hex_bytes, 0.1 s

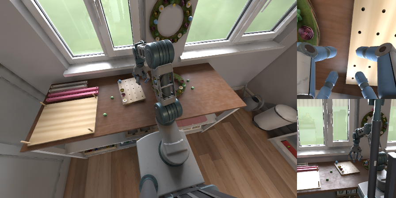R -62 611 621, 0 100 4, -93 -2 36, 62, tips 0 -40 157, 40 0 158, 0 40 157, -40 0 158. Base. Camera 1490, 0 82 57, 100 0 0

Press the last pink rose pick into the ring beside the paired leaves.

8FE8988017E880980F9D1800800800800800800800800800800800800800800800
